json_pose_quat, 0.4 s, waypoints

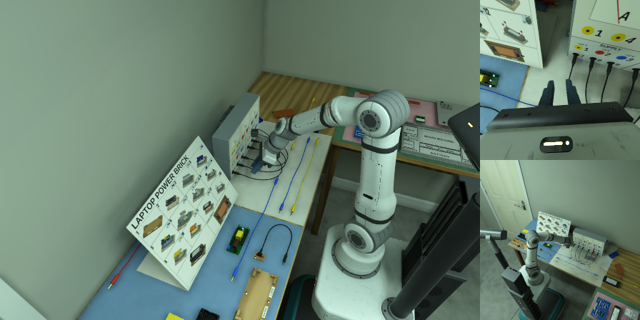R 490 -164 105, 47 15 -87, 31 -95 0, 23. Base. Camera 225 673 965, 27 -68 -68, -94 -35 -1
{"arm": {"position": [0.490, -0.164, 0.105], "rotation": [0.039, -0.955, -0.151, -0.253], "gripper": 0.023}, "base": [0.000, 0.000, 0.000]}

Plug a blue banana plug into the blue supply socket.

{"arm": {"position": [0.428, -0.135, 0.096], "rotation": [0.112, -0.875, -0.410, -0.231]}}
